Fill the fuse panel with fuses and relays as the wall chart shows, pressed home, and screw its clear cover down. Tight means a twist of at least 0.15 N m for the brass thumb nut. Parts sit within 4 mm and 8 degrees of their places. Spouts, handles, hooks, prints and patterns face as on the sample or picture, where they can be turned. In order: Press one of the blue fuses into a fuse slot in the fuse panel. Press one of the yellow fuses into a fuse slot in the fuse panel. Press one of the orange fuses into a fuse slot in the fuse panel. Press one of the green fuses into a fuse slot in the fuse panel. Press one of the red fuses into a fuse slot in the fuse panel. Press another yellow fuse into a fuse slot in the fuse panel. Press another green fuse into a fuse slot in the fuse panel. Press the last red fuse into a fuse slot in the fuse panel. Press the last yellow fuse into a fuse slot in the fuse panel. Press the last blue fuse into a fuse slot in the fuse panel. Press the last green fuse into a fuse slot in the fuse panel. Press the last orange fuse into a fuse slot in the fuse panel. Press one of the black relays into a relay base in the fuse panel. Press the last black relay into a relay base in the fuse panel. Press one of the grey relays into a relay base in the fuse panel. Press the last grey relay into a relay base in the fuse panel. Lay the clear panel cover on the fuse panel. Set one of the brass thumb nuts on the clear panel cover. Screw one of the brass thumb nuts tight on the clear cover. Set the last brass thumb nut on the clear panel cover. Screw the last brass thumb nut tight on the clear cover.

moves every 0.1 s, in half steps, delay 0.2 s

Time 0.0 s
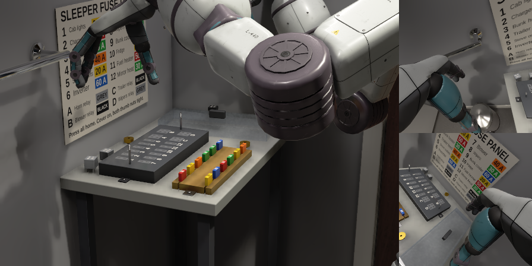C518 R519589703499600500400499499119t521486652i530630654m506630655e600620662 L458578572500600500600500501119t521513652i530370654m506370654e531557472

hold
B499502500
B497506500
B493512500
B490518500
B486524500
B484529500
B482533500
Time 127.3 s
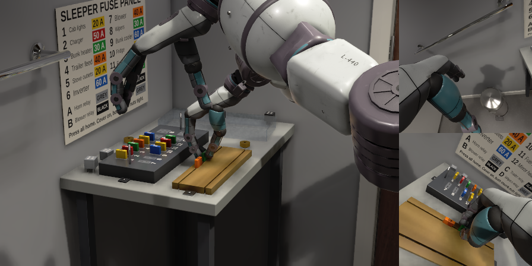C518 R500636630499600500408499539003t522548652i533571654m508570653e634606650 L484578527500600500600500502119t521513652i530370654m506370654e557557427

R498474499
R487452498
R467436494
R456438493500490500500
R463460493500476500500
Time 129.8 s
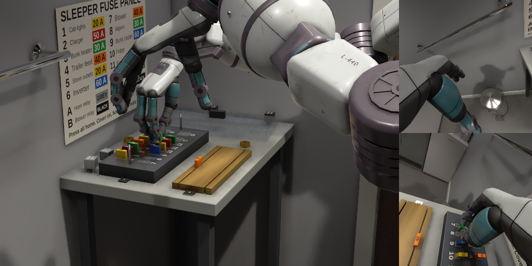C518 R471621625494600495436492423003t522548652i533571654m508570653e599582661 L484578527500600500600500502119t521513652i530370654m506370654e557557427

R485520497500468500500
R491526499
R497526500500494500500
hold
R500502500
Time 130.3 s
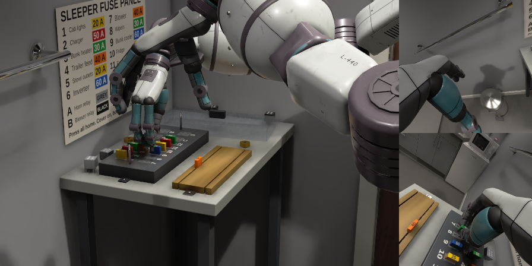C518 R467625624496600492460491409003t522548652i533571654m508570653e587579654 L483578527500600500600500502119t521513652i530370654m506370654e557557427

hold
hold
hold
hold
R500504500500500503500
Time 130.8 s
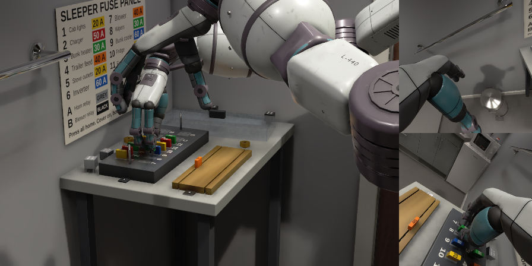C518 R467627624496600492461491408003t522548652i533571654m508570653e587580654 L484578527500600500600500502119t521513652i530370654m506370654e557557427

R502508501499498504500
R502510501
R500510500
R498512499
R500516500
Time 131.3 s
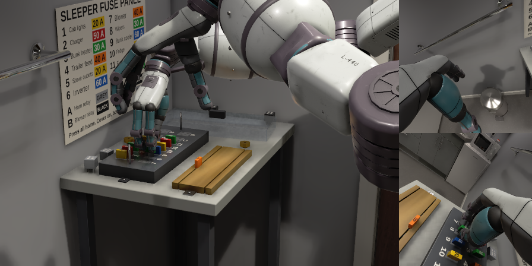C518 R467629624494599492462490408003t522548652i533571654m508570653e588581654 L484578527500600500600500502119t521513652i530370654m506370654e557557427

R500512500
hold
hold
hold
R500512500t502524490i498489496m500488494
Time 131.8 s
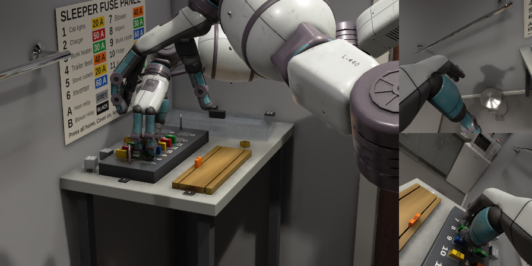C518 R467631624494599492462490408003t521548652i533571653m508570653e588581653 L484578527500600500600500502119t521513652i530370654m506370654e557557427

R500520500t502525489i498488495m500487493
R498528499t502526489i498487495m499486493
R498530499
R500528500t503526489m498487494
hold
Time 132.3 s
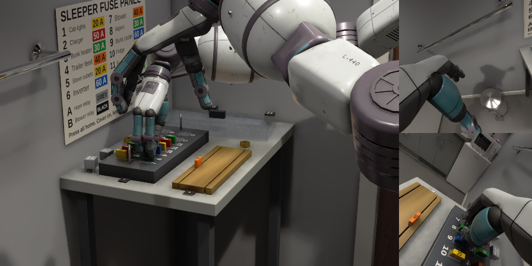C518 R467632624494599492462490408002t522548651i533571653m510570653e587581652 L484578527500600500600500502119t521513652i530370654m506370654e557557427

hold
hold
hold
R498532499t504528488i498486495m499486493
R498538499
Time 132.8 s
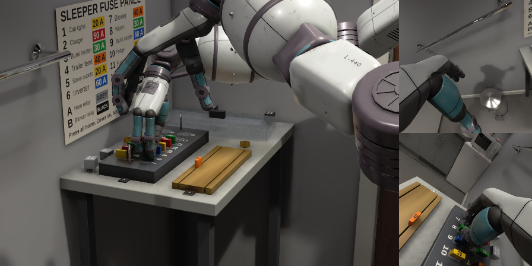C518 R467632624494600493462491408002t521549651i533571653m509571653e587581652 L484578527500600500600500502119t521513652i530370654m506370654e557557427

hold
R500540500
hold
hold
R500522500
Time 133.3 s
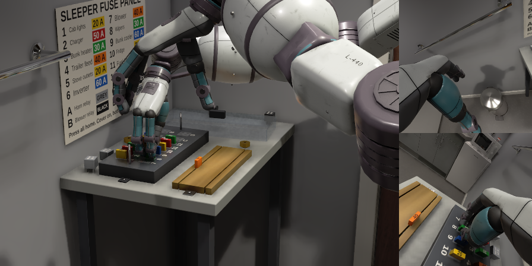C518 R467632624493600493462491408001t522549651i534571654m510571653e587581652 L485578527500600500600500502119t521513652i530370654m506370654e557557427

R500506500t502520493i498490497m498490496
R498504499t501507498i499497499m499496499
Rt500500499i500500499m501500500
R500504500t500500499i500501500m501500500
Rt500499500i500501500m500501500
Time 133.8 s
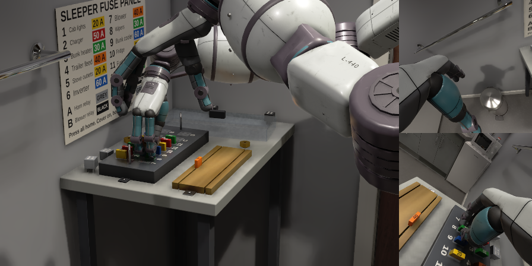C518 R467632624494600492462491408003t522548652i534571654m509571654e587582653 L484578527500600500600500502119t521513652i530370654m506370654e557558427

Ri500501500m500501499
Rt500498500i500502500m500503499
R502506501
Rt499497499i500501500
hold
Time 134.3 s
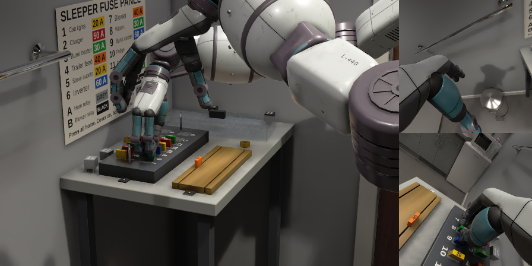C518 R467632623494600493462491408006t522546652i534573654m510573653e587581653 L484577527500600500600500502119t521513652i530370654m506370654e557557427

R500502503
R502488504
R504470505499502502500t500495500i500502500m500502500
R509460504502514501500t500492501i500504500m500504501
R518470498502528501500t500493502i500504501
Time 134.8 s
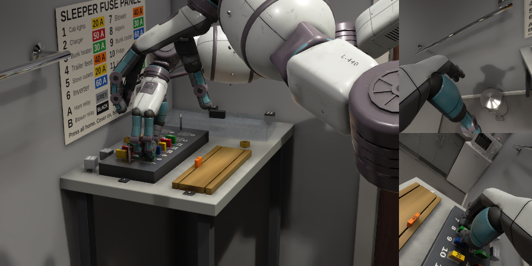C518 R467631623494600493462491408010t521544651i534574654m510575653e588581654 L483578527500600500600500502119t521513652i530370654m506370654e557557427

R527484497503538500500t500497502i500503501
R528488498502540501500m499501501
R528490498502542501500
R530496499501542498500
R530500499501542498500
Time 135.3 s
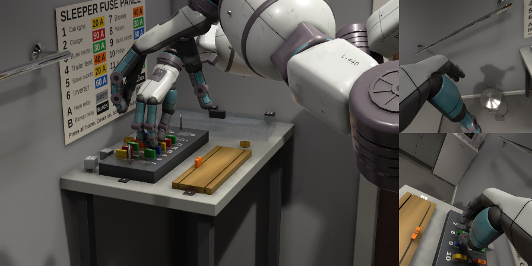C518 R471624624492600496442492419021t521537653i534578655m510579654e598583660 L484577527500600500600500502119t521513652i530370654m506370654e557557427

R530498499501540498500
R531500498501540498500
R531502498503542500500
R530502499503542500500
R530504499501542498500
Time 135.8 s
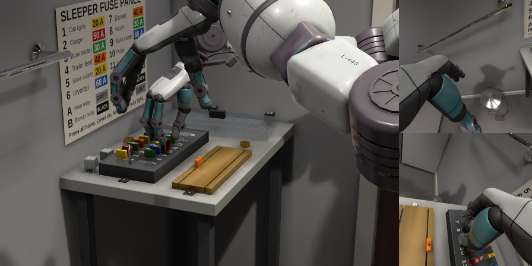C518 R479623624493600501414494449021t521537653i534579655m509579655e614587665 L484577527500600500600500502119t521513652i530370654m506370654e557557427

R530504499501542498500
R530506499502542497500
R531506498502540497500
R528506498502540497500e522534469
R530510499502542497500
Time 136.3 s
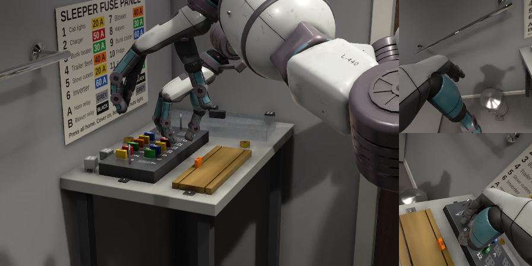C518 R486623624494600503402495480021t521537653i534579655m509579655e621592663 L484578527500600500600500502119t521513652i530370654m506370654e557557427

R528512498502542497500
R528514498502542497500
R526514499502542497500
R523518499502540497500
R518520498501536496500
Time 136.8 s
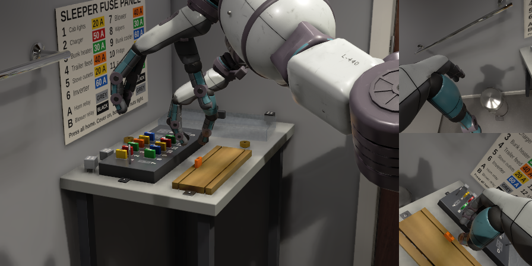C518 R493625624498600505401497516021t521537653i534579655m509579655e626601655 L484578527500600500600500502119t521513652i530370654m506370654e557557427

R511514498501522496500
hold
R500502500
hold
hold
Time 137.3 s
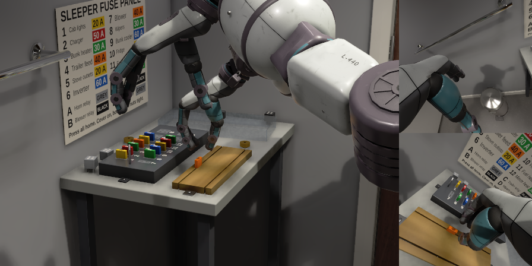C518 R497628624501600505408499539021t521537653i534579655m509579655e627606647 L484578527500600500600500502119t521513652i530370654m506370654e557557427

hold
R494510488
R491520479
R490528476
R494528481t500502500i500498500m500498500
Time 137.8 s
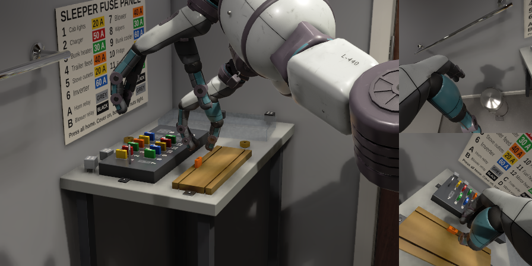C518 R497629623502600505408499539021t521537653i534579655m509579655e626606647 L484578527500600500600500502119t521513652i530370654m506370654e557557427

R497528490t500503500i500499500
R500524497t501510498i499495499m500495498
R500514500t500501500i500499500m500499500
Rt500505499i500497499m500497499
Rt499496501i501501501m500501501
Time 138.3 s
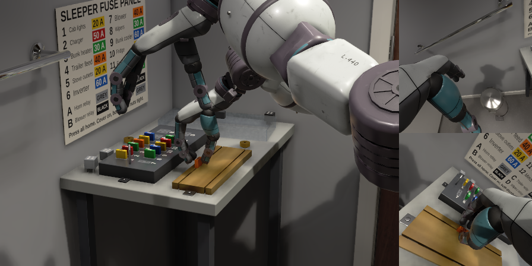C518 R496636619502600505408500539012t522543652i533575654m509575654e626608643 L484578527500600500600500502119t521513652i530370654m506370654e557557427

Rt500498501i500500501m500499501
Rt500501501i500497501m500496501
Rt500504500i500494500m500495500
Rt500505500i500493499m500494499
Rt500505500i500493500m500494500
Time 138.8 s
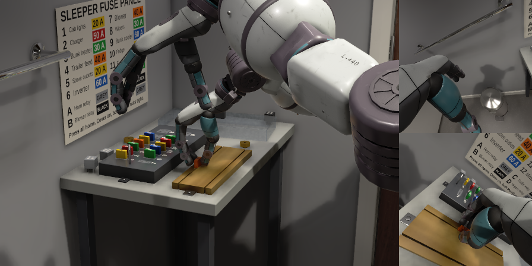C518 R496636619502600505408499539012t521542653i534575655m509574655e626608643 L484578527500600500600500502119t521513652i530370654m506370654e557557427

Rt500504499i499497499m500498499
Rt501514495i498494497m499495497
Rt503524490i498490495m499491494
Rt503525490i498488495m499489494
Ri498487495m499488494
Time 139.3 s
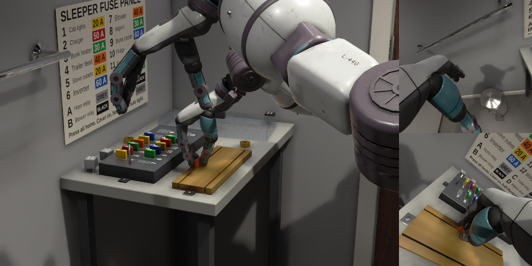C518 R496636619502600505408499539003t521546653i533569655m509570655e626608643 L484578527500600500600500502119t521513652i530370654m506370654e557557427

Ri497487495
Rt503524491
hold
hold
R500484500
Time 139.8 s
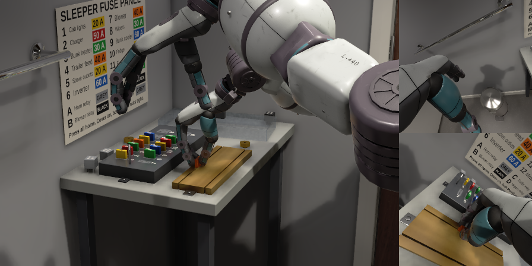C518 R496636619502600505408499539002t521546653i534569655m508569654e626608643 L484578527500600500600500502119t521513652i530370654m506370654e557557427

R498466499502498501500
R493458500502484501500
R491466499500470500500
R486472502500462500500
R483474500499460502500
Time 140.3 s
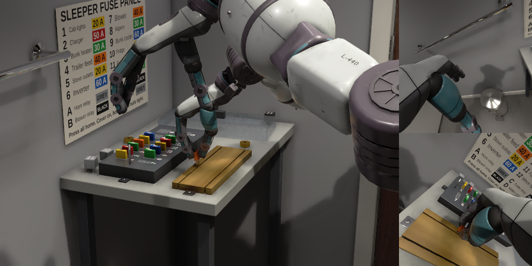C518 R495631619501600506406499535002t521546653i533569655m508569654e625607645 L484578527500600500600500502119t521513652i530370654m506370654e557557427

R478474499499458502500
R476478500497458500500
R471480499497460500500
R470482498499460502500
R470486498499460502500
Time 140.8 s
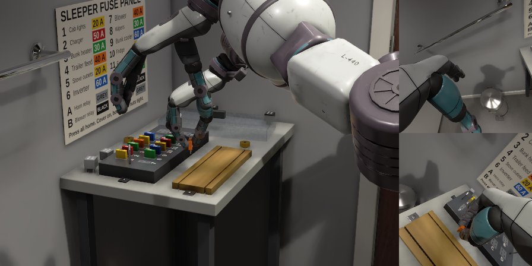C518 R490624619498600507400498501002t521546653i533569655m508569654e622599655 L484578527500600500600500502119t521513652i530370654m506370654e557557427

R470488498499458502500
R468490500497458500500
R466492500497460500500
R467496498499460502500
R467498498499460502500
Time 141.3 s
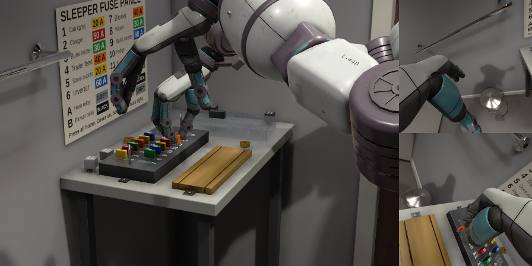C518 R483620618495600506406497466002t521546653i533569655m508569654e615591661 L484578527500600500600500502119t521513652i530370654m506370654e557557427

R467500498499460502500
R466500500497460500500
R467502498498460499500
R467504498500460500500
R468508497499460502500
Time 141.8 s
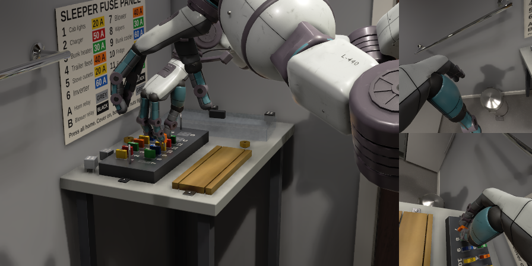C518 R474620618493600503423497436002t521546653i533569655m508569654e604585662 L484578527500600500600500502119t521513652i530370654m506370654e557557427

R470512498499460502500
R471516499498460499500
R476520500500462500500
R484526498500474500500
R493530500
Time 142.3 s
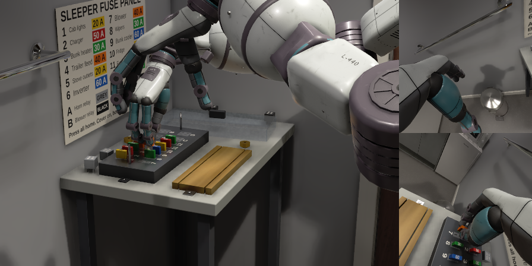C518 R466622617492600500450496413002t521546653i533569655m508569654e591581656 L484578527500600500600500502119t521513652i530370654m506370654e557557427

R500522500
hold
hold
R499500502500500500500
hold
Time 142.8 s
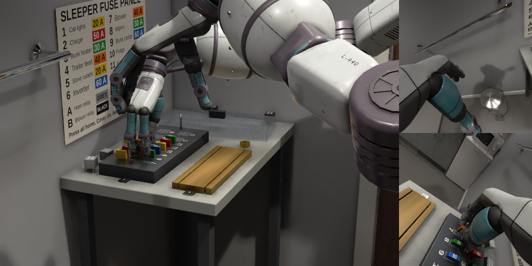C518 R464627617492600499461496408002t521546653i533569655m508569654e586580652 L484578527500600500600500502119t521513652i530370654m506370654e557557427

hold
R502504501498502503500
R500508503494502505500
R502512501
R500510500
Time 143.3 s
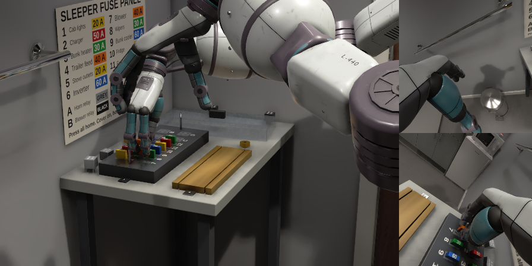C518 R464627617491600499461495408002t521546653i533569655m508569654e586580652 L484578527500600500600500502119t521513652i530370654m506370654e557557427

R500512500
R500516500
hold
R500508500
hold
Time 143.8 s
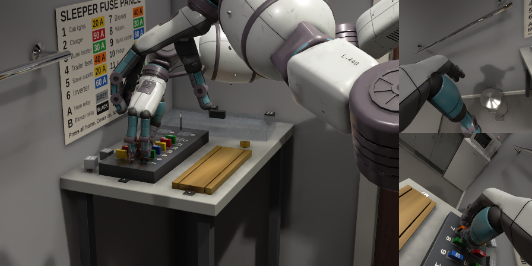C518 R464630617490599496460492409002t521546653i533569655m508569654e588582652 L484578527500600500600500502119t521513652i530370654m506370654e557557427

hold
R498512499t504529488i497485494m499486493
R497520500t504530487i497484493m499485492
R497526500
R497524500
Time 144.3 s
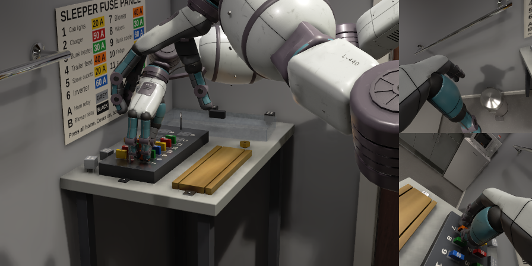C518 R464631617489599496460493409002t521547653i533569655m508569654e588582652 L484578527500600500600500502119t521513652i530370654m506370654e557557427

R500524500
hold
hold
hold
hold
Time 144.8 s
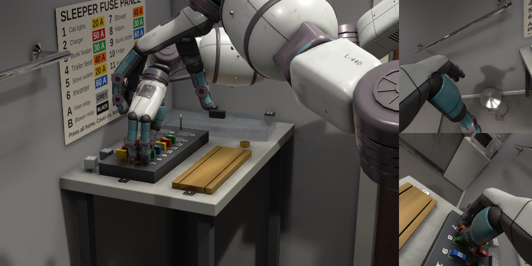C518 R464632617489599497460493409002t521547652i534569654m509569654e587582651 L484578527500600500600500502119t521513652i530370654m506370654e557557427

R500514500t504528488i497485494m499486493
R500504500t503521492i498489496m499489495
R498502499t501507498i499496499m500496499
Rt500499500i499500500m499500500
R501504498499500502500i500501500m500501500
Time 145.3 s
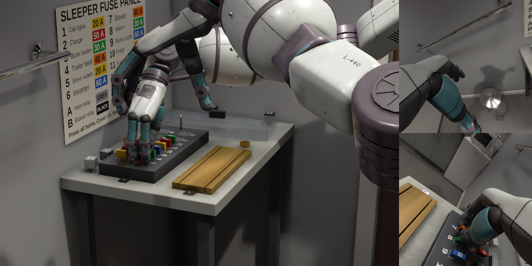C518 R464632617490599497460493409002t521547652i534569654m509570654e587583651 L484578527500600500600500502119t521513652i530370654m506370654e557557427

hold
Rt500499500i500501500m500501500
Rt501497500i500503500m500503500
Rt501494500i500506500m500505500
Rt501492501
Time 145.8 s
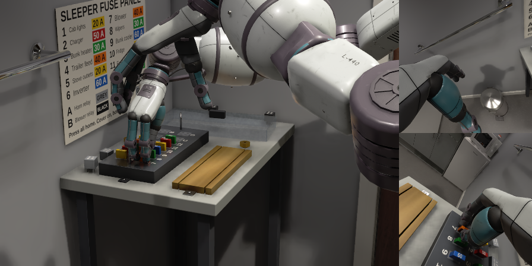C518 R464632616489599497460493409005t520545653i534571655m509571655e588583651 L484577527500600500600500502119t521513652i530370654m506370654e557557427

R500504503t501492501m500503500
Rt501492501
Rt501491501
R503502507
R503488507t501491502m500501500
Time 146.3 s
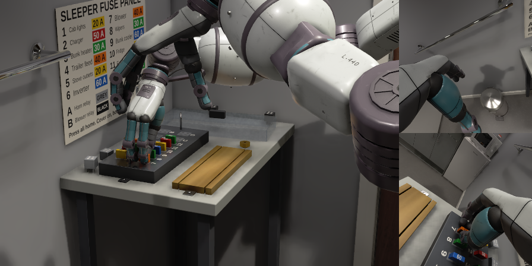C518 R464632616489599497460493409013t521542652i534576655m509576654e587583651 L484578527500600500600500502119t521513652i530370654m506370654e557557427

R505472513500502500500t501489502i500502500m501503500
R513456537500512503500t502484502i500505500m501507500
R525456562502522504500t501481501i500508500m500511500
R532470579504528505500t500479500i500510500m500513500
R531478577504528505500t499496499m499508500
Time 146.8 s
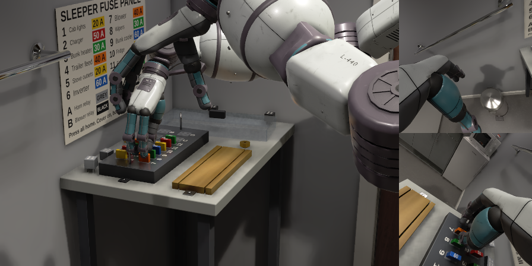C518 R464627618489599498458493410021t522538653i534579655m510580655e589582654 L483577527500600500600500502119t521513652i530370654m506370654e557557427

R523488558504522505500t499504500m500502500
R515494538503514502500t499506500m500498500
R507500517i500501500
R501500508500504500500
Rt500501500
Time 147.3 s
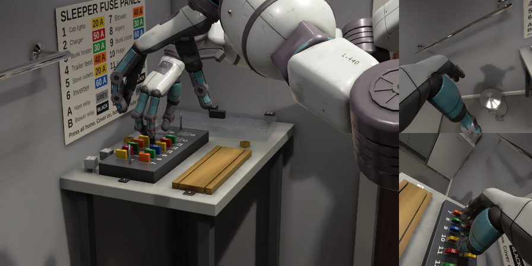C518 R471621635485599504440494420043t522525653i534589655m509590654e603580665 L484578527500600500600500502119t521513652i530370654m506370654e557557427

R500502500500500500500
hold
hold
Rt500499500i500502500m500499500
Rt499491502i497512502m499490496
